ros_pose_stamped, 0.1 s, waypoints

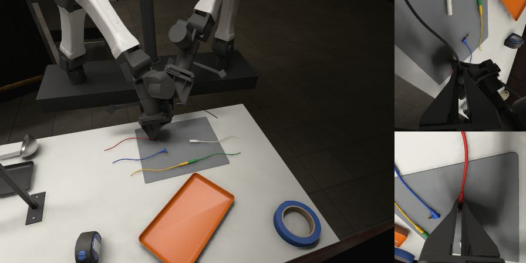R 388 -59 18, 30 22 -93, -91 37 -20, 7. L 344 62 117, 56 -47 -69, 74 -10 67, 9. Camera 934 -78 595, -67 22 -71, 26 96 5
right_pose: {position: {x: 0.3880, y: -0.0589, z: 0.0184}, orientation: {x: -0.560, y: 0.806, z: 0.006, w: 0.190}}
right_gripper: {position: 0.0067}
left_pose: {position: {x: 0.3444, y: 0.0618, z: 0.1166}, orientation: {x: 0.737, y: 0.548, z: 0.091, w: 0.384}}
left_gripper: {position: 0.0086}

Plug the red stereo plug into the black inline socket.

right_pose: {position: {x: 0.3859, y: -0.0641, z: 0.0585}, orientation: {x: -0.558, y: 0.807, z: 0.005, w: 0.191}}
right_gripper: {position: 0.0000}
left_pose: {position: {x: 0.3454, y: 0.0608, z: 0.1160}, orientation: {x: 0.737, y: 0.551, z: 0.089, w: 0.381}}
left_gripper: {position: 0.0000}
